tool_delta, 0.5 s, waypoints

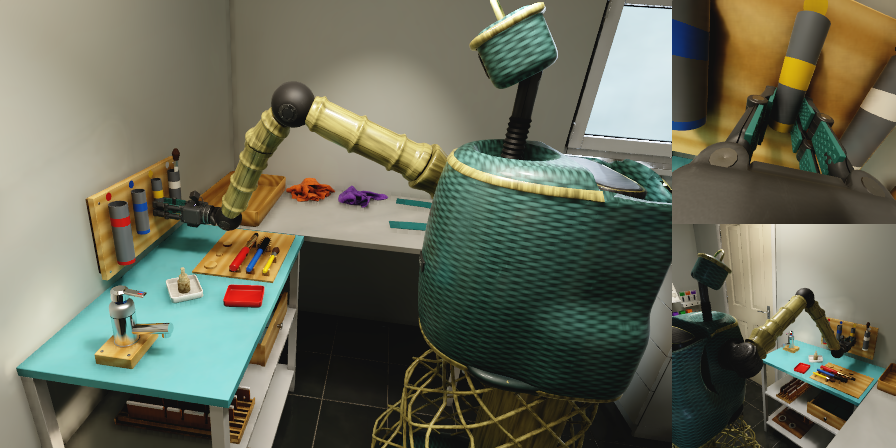R -546 553 1308, -99 -6 12, 12 0 99, 30. Base. Camera 731, 3 40 91, 100 -7 0

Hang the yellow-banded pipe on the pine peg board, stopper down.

R502499500500500500470 B500500500
